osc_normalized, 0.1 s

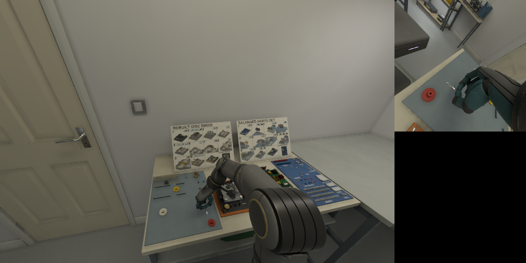R 382 41 63, -6 -9 -99, -5 99 -9, 0, tips 15 33 91, 17 44 92, 5 32 58. Base. Camera 29 142 629, 87 -16 -46, -18 -98 0

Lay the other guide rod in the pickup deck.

[0.026, -0.042, 0.000, -0.016, 0.022, -0.284, 1.00, 0.000, 0.000, 0.000, 0.000, 0.000, 0.000, 0.000, 0.000, 0.000, 0.000, 0.000, 0.000]
